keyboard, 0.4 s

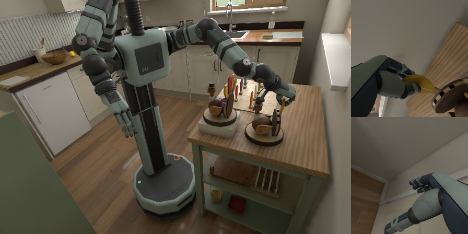R -197 345 508, 0 100 0, 60 0 -80, 81, tips 13 -10 103, 18 89 104, 3 90 105, -11 90 102. L 408 452 719, 20 89 41, -94 6 34, 3, tips 12 -31 105, 20 -46 106, 5 -47 106, -8 -36 47. Base. Camera 699, -6 55 83, 99 11 0

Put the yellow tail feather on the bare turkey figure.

L> d2 w2 x3
